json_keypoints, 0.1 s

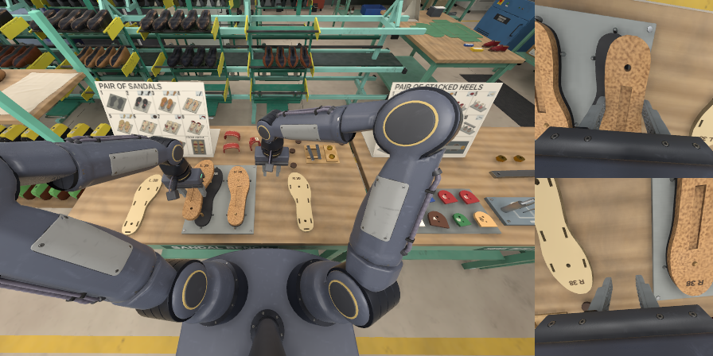R 437 -14 75, 0 0 -100, 3 100 0, 37. L 353 261 65, 0 0 -100, -4 100 0, 55. Base. Head 0 56. Camera 44 1 626, 56 0 -83, 0 -100 0
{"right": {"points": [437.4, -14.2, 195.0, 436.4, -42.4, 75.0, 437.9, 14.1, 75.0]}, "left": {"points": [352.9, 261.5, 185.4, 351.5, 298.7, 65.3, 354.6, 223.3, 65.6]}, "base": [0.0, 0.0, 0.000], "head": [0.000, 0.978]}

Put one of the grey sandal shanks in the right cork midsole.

{"right": {"points": [469.0, -57.4, 198.8, 468.1, -78.2, 78.7, 469.3, -36.1, 78.8]}, "left": {"points": [352.7, 259.8, 183.8, 351.7, 292.0, 63.6, 354.3, 226.3, 64.0]}, "base": [0.2, -0.3, 0.000]}
